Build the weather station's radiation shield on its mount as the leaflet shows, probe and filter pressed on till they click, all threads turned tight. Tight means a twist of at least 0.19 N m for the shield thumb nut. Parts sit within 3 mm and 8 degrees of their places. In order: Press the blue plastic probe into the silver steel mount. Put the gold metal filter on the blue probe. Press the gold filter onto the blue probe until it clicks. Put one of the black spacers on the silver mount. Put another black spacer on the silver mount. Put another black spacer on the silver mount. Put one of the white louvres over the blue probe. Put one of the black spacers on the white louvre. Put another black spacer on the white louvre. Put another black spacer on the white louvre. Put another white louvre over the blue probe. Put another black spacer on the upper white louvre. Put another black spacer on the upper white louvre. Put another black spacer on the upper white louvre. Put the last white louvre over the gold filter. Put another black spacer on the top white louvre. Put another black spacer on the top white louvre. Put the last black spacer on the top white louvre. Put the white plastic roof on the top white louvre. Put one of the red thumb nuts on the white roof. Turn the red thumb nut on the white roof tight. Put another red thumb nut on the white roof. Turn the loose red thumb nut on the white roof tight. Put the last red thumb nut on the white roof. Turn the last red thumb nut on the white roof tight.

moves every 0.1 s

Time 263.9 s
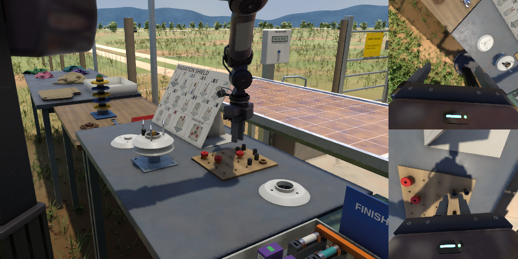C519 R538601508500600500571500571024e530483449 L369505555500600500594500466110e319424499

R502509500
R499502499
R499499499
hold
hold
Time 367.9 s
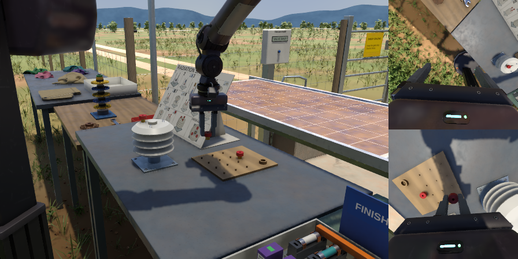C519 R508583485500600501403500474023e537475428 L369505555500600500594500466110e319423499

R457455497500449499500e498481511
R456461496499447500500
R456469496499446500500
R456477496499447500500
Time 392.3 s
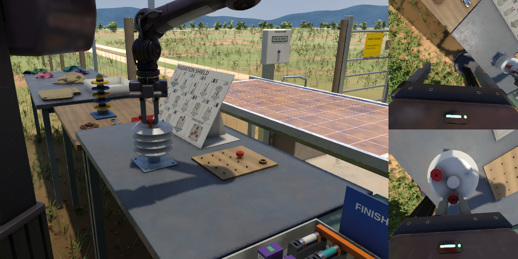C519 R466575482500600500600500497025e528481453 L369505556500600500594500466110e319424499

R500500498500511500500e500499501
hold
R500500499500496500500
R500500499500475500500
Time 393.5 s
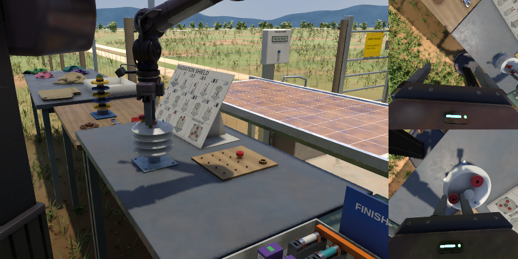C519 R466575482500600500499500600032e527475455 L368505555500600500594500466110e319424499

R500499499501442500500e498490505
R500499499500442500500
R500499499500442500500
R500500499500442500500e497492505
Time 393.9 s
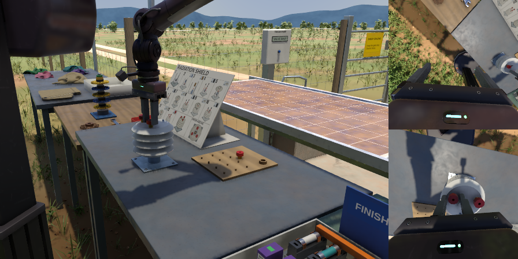C519 R466575482500600500422500562032e526471457 L369505555500600500594500466110e319424499

R500500498500442500500
R500500499500442500500e496490505
R500500499500442500500
R501498499500442500500
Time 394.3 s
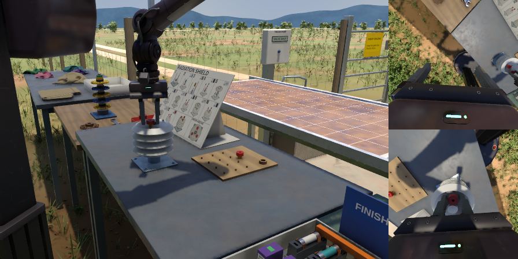C519 R466575482501600500402501478032e525467460 L368505555500600500594500466110e319425499

R500498499500443501500e501499499
R500500498500443501500
R501501498500442500500e500501501
R500500499500442500500
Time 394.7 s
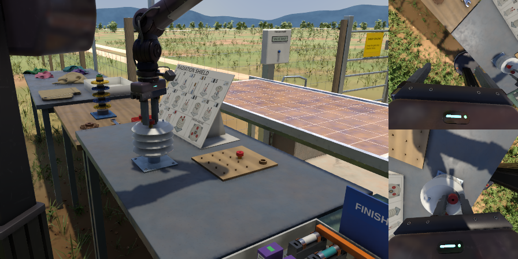C519 R466575482500600500455500411032e525467460 L369505555500600500594500466110e319424499

R500500499500442500500
R500500499500442500500e501502499
R500499499500446500468
R501499499500467500500e501501499
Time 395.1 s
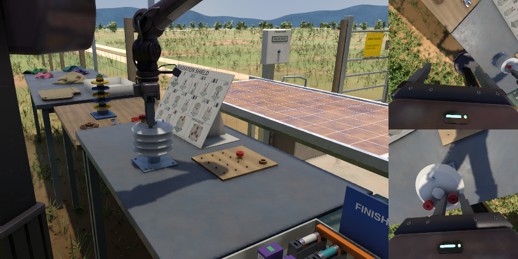C519 R466575482500600500539500408032e524466460 L368505555500600500594500466110e319424499

R500499499500488500500
hold
hold
hold
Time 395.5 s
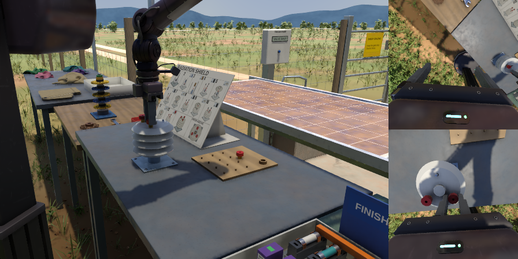C519 R466575482500600500548500412024e524466460 L369505555500600500594500466110e319423499

hold
hold
R501500498500524500500
R501500498500548500500
R501500498500556500500
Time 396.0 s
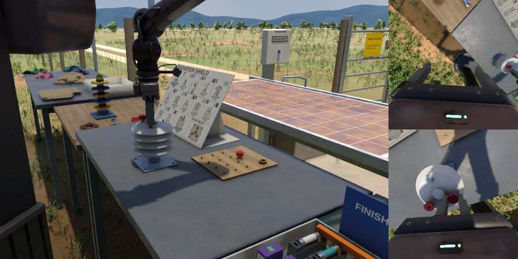C519 R466575482500600500514500401024e525468459 L368505556500600500594500466110e319423499

R501500498500556500500
R501500498500556500500e503508497
R501500498500556500500
R501500498500556500500
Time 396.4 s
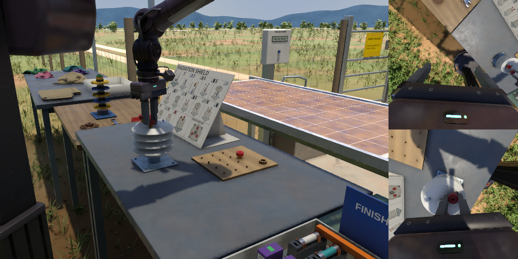C519 R466575482500600500434500425024e527473457 L368505555500600500594500466110e319424499

R501500498500556500500
R500500498500556500500e501507498
R500500497500556500500
R500500497500556500500
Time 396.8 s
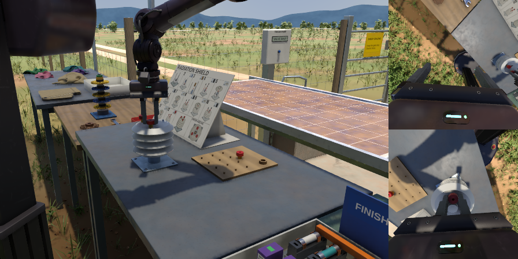C519 R466575482500600500400500500024e528476455 L368505555500600500594500466110e319424499

R500500497500557500500e499505499
R500500497500556500500
R500500497500556500500
R500500498500556500500
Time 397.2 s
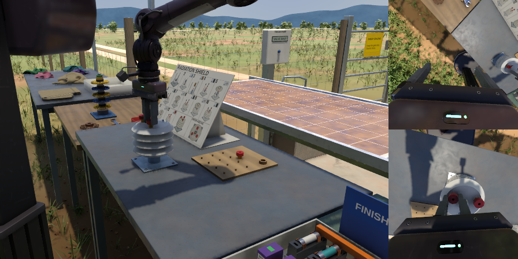C519 R466575482500600500436500576024e528479453 L368505556500600500594500466110e319424499

R500500498499556500500
R500500498499556500500e499498503
R500500498500556500500e498494504
R500500498500557500500
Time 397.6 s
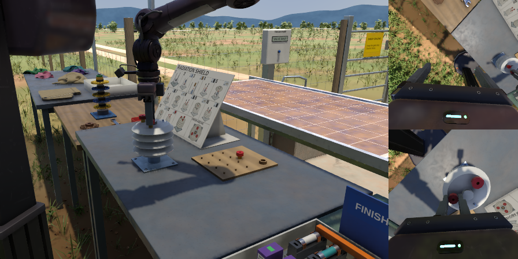C519 R466575482500600500515500599023e528480453 L368505555500600500594500466110e319424499

R500500498500555500500
R500500498500542500500e500503500
R500499498500491500500
R500499498500477500500
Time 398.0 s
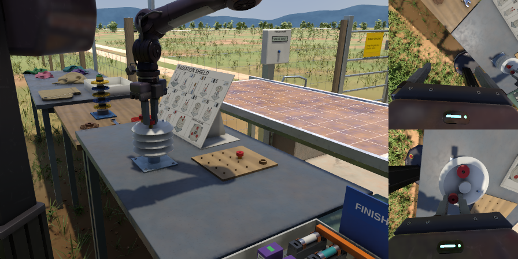C519 R466575482500600500553500585023e529481453 L369505555500600500594500466110e319424499

hold
hold
hold
R500499498500507500500
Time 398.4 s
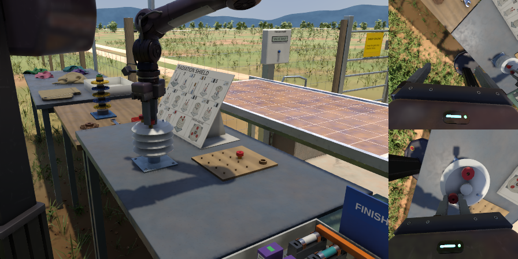C519 R466575482500600500548500588023e529481453 L369505556500600500594500466110e319424499

R500499498500514500500
R500499498500513500500
R500499498500509500500e499497502
hold
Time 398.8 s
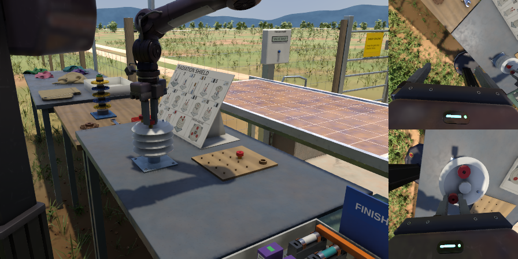C519 R466575482500600500559500581023e528481453 L369505556500600500594500466110e319424499

hold
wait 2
R500499498500502500510
hold
hold
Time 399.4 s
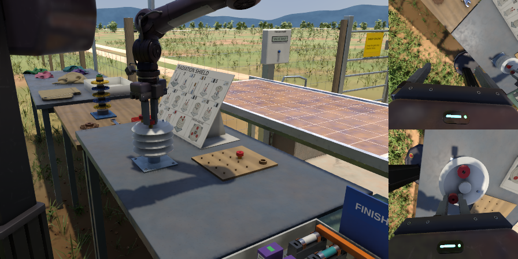C519 R466575482500600500560500580023e528480453 L369505556500600500594500466110e319424499

hold
hold
hold
hold
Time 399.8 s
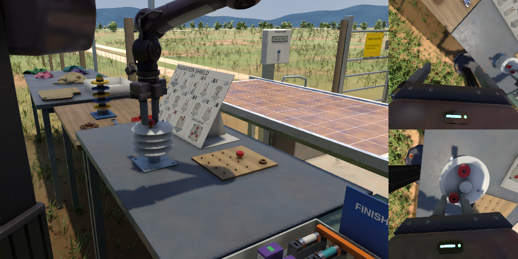C519 R466575482500600500561500579033e528480453 L369505555500600500594500466110e319424499

R500500500
hold
hold
hold
R501491499e500489502
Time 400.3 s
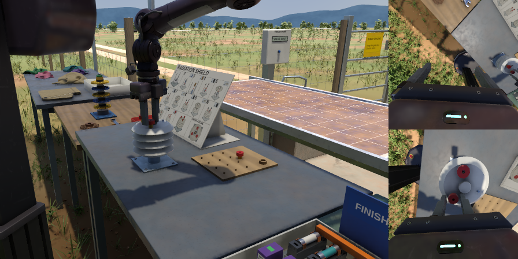C519 R466575482500600500561500579033e528480453 L369505555500600500594500466110e319424499

R504483499500497500500e503479500
R515483502500487500500e507480490
R529487504500476500503e512484478
R542494507500467500500e513486471
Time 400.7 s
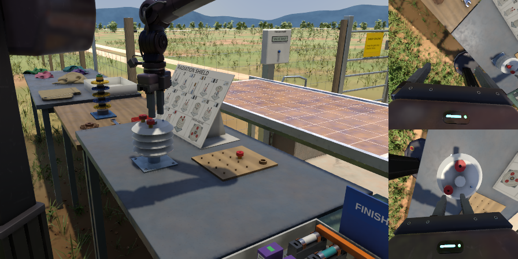C519 R473569483500600500544500590033e531472448 L368505556500600500594500466110e319424499

R549501508500460500500e512489469
R551507508500457500500e509494473
R551513508500457500500
R551517509500457500500
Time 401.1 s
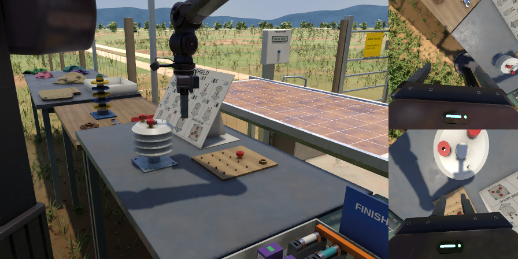C519 R495572487499600500483500599036e536469435 L369505555500600500594500466110e319423499

R552522510501456500500
R552527509501456500500
R552529509501455499500
R550529509501457499500e499517505 Le504500502
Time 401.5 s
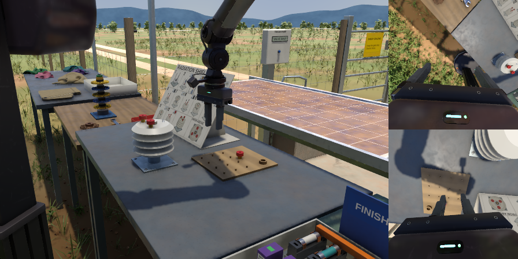C519 R519583491499600500426500567036e536471433 L369505555500600500594500466110e319424499

R542526507500464500500e498520505
R533523504500471500500e497513511
R525520505501476500500e495506515
R519520503501482499500e495508516
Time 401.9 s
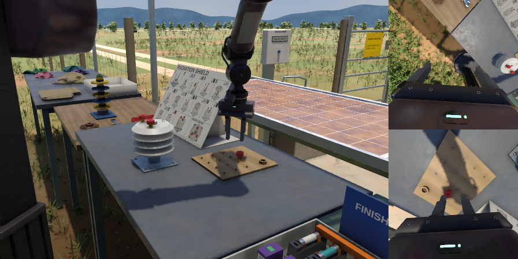C519 R535595494499600499403499526036e535478436 L369505555500600500594500466110e319424499

R512521502501488499500
R506518500500493500500
R502508500
hold
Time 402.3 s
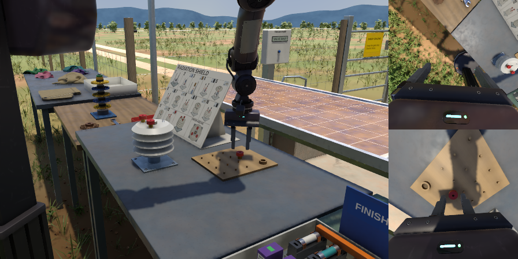C519 R539602495499600499401499514036e534481440 L369505555500600500594500466110e319424499

hold
hold
hold
R499498500
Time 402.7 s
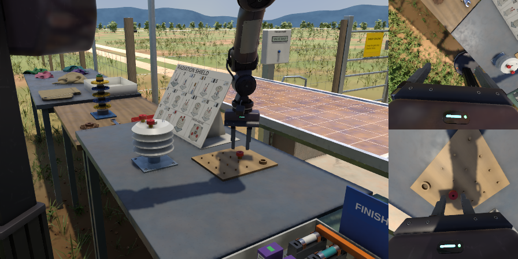C519 R539602495499600500401499514036e534481440 L369505555500600500594500466110e319424499

R498498500
R498498500
hold
hold
R500503499500491499500e498505502
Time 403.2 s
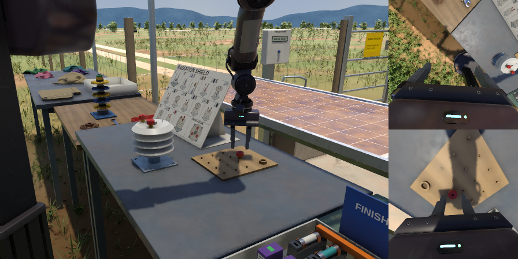C519 R538602495499600500401499514036e534481440 L369505555500600500594500466110e319424499

R500508498501482499500
R500512498500484500500
R500513499500491500464
R499508500500496500500
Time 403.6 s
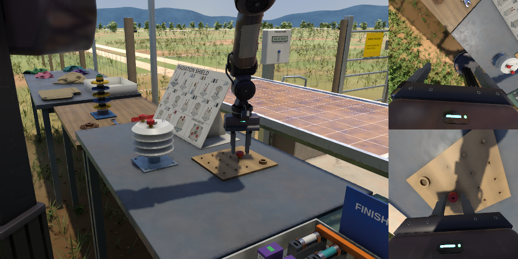C519 R539607495500600500400500493036e533484442 L369505555500600500594500466110e319424499

R499503499
hold
hold
hold
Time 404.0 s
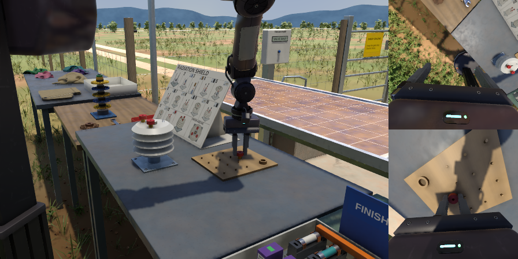C519 R539608495500600500400500492024e532484443 L369505555500600500594500466110e319424499

hold
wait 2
R499491499
R498480499500499500500
R489467499500491500500
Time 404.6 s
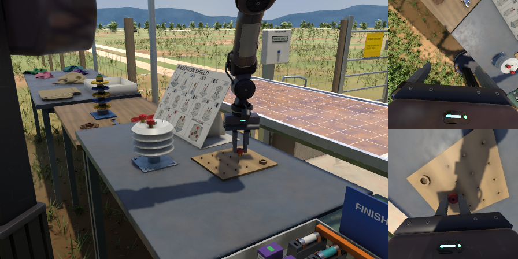C519 R538604495500600500400500492024e533482441 L369505555500600500594500466110e319424499

R478459499500481500500
R465459498500470500500
R455463499500461500500e502488494
R452465500500458500500
